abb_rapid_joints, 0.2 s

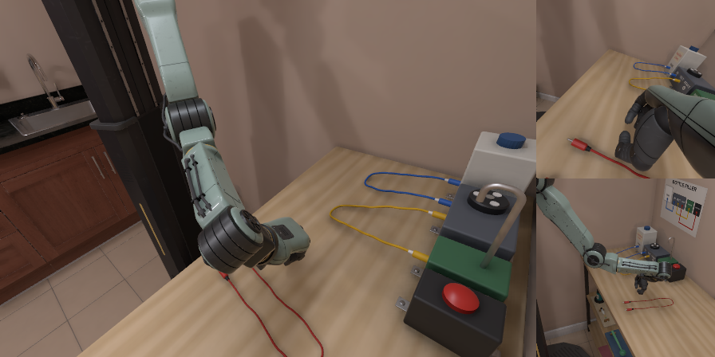R joints 51 29 59 34 -111 -95, 437 -293 46, -23 17 -96, 57 82 1, 8, tips 22 37 128, 24 76 130, 8 53 89, -13 48 79. Torso joints 795. Base. Camera 580 -653 520, -30 77 -56, 95 30 -9
MoveAbsJ [51.2,28.6,59.3,33.6,-111.1,-95.1], vmax, fine, tool0;
g_MoveTo 7.6;
Set_thumb [21.8,37.3,128.3];
Set_index [24.0,75.5,130.4];
Set_middle [8.0,52.6,89.3];
Set_ring [-13.5,48.0,79.4];
Set_torso [794.7];
Set_base [0.0,0.0,0.0];

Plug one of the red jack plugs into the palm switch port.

MoveAbsJ [53.9,31.8,49.6,30.8,-112.6,-95.2], vmax, fine, tool0;
g_MoveTo 7.8;
Set_thumb [21.8,37.4,128.3];
Set_index [23.9,75.3,130.3];
Set_middle [7.9,52.7,89.5];
Set_ring [-13.5,48.0,79.5];
